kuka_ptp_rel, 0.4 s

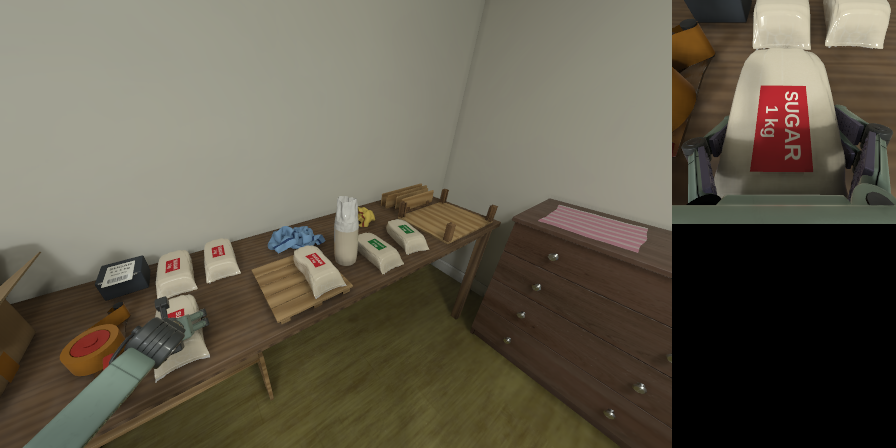R joints -82 80 95 115 140 56 -56, 811 213 23, 74 14 -65, 18 -98 0, 107. Torso joints 599. Base. Camera 240 -34 595, 81 -32 -48, -37 -93 0

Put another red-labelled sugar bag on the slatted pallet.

PTP_REL {A1 0.11, A2 -0.09, A3 0.10, A4 0.00, A5 0.59, A6 0.18, A7 -0.20}
GRIP(89.3)
